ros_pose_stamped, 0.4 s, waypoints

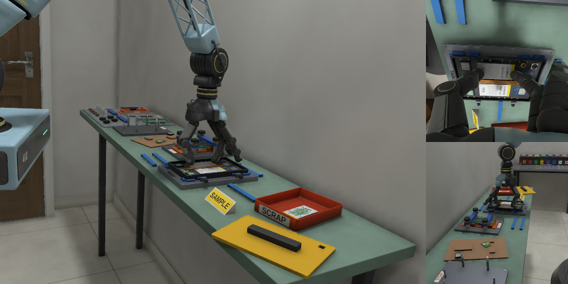R 584 278 48, 1 0 -100, 96 27 1, 56, tips 0 -40 176, 30 114 166, 0 40 178, -30 105 171. Camera 334 -782 360, 25 94 -23, 97 -23 8
pose: {position: {x: 0.5836, y: 0.2782, z: 0.0483}, orientation: {x: 0.604, y: 0.797, z: 0.001, w: 0.003}}
gripper: {position: 0.0564}
thumb: {thumb_x: 0.0000, thumb_y: -0.0399, thumb_z: 0.1756}
index: {index_x: 0.0303, index_y: 0.1144, index_z: 0.1658}
middle: {middle_x: 0.0000, middle_y: 0.0397, middle_z: 0.1780}
ring: {ring_x: -0.0303, ring_y: 0.1053, ring_z: 0.1713}

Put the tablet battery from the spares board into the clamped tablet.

pose: {position: {x: 0.5818, y: 0.2752, z: 0.0663}, orientation: {x: 0.583, y: 0.813, z: 0.000, w: 0.001}}
gripper: {position: 0.0551}
thumb: {thumb_x: 0.0000, thumb_y: -0.0359, thumb_z: 0.1757}
index: {index_x: 0.0303, index_y: 0.1251, index_z: 0.1571}
middle: {middle_x: 0.0000, middle_y: 0.0409, middle_z: 0.1780}
ring: {ring_x: -0.0303, ring_y: 0.1253, ring_z: 0.1563}
